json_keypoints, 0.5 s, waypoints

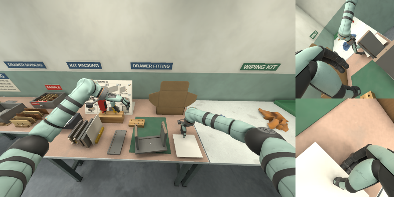R 537 -233 15, -53 0 -85, 85 0 -53, 11, tips 13 28 104, 17 52 105, 3 50 105. L 531 158 255, 3 -26 -96, -13 95 -27, 40, tips 13 -13 104, 17 -66 105, 4 -65 105. Base. Camera 126 3 630, 81 3 -59, 3 -100 0
{"right": {"points": [601.1, -232.4, 116.3, 524.3, -232.5, 22.8, 550.3, -232.6, 6.5], "thumb": [12.9, 28.1, 104.1], "index": [17.4, 52.3, 104.8], "middle": [3.4, 50.4, 105.4]}, "left": {"points": [527.4, 189.2, 370.9, 527.2, 186.1, 247.3, 535.1, 129.0, 263.2], "thumb": [12.8, -13.1, 104.4], "index": [17.3, -65.5, 105.1], "middle": [3.8, -65.3, 105.4]}, "base": [0.0, 0.0, 0.000]}

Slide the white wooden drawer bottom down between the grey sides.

{"right": {"points": [612.3, -234.7, 130.8, 532.8, -234.1, 40.4, 548.9, -234.1, 28.5], "thumb": [13.4, 34.7, 102.8], "index": [17.4, 48.4, 103.8], "middle": [3.4, 47.5, 104.4]}, "left": {"points": [527.7, 189.0, 370.8, 527.5, 186.1, 247.1, 535.5, 128.6, 263.1], "thumb": [13.0, -13.2, 104.4], "index": [17.3, -65.6, 105.0], "middle": [3.8, -65.5, 105.4]}}
